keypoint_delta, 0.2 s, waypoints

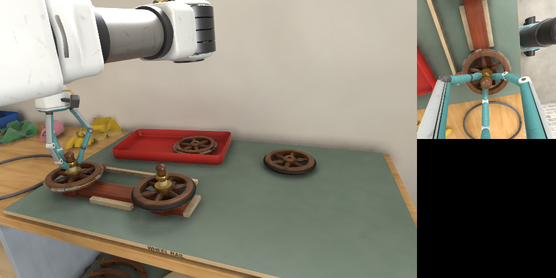R -377 314 655, 0 100 0, -88 0 -48, 23, tips 0 -18 198, 13 12 198, -17 6 199. Base. Camera 415, -2 38 92, 100 6 0

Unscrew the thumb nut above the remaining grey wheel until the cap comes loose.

R500500501483500496516500502t500517494i481482491m527492490 B500500500
